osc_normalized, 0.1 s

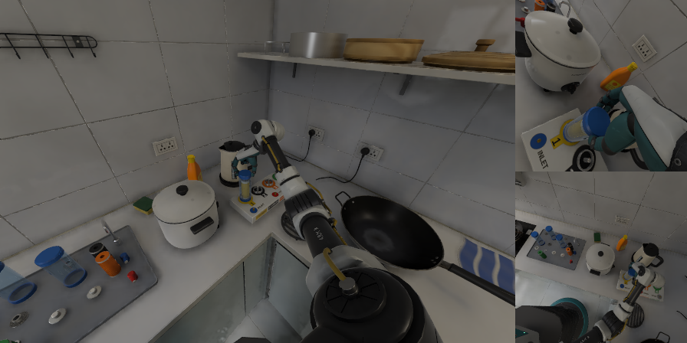R 551 -487 1002, -1 1 -100, 83 56 0, 49, tips 14 15 124, 24 80 126, 7 79 125, -10 41 57, -22 41 52. Base. Head -45 34. Camera 73 -68 1465, 56 -59 -58, -71 -71 2

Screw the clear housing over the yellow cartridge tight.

[0.000, 0.000, 0.000, 0.002, -0.001, -0.285, 0.28, 0.000, 0.000, 0.000, 0.000, 0.000, 0.000, 0.000, 0.000, 0.000, 0.000, 0.009, -0.004, 0.000, 0.000, 0.000, 0.000, 0.000, 0.000, 0.000, 0.000]
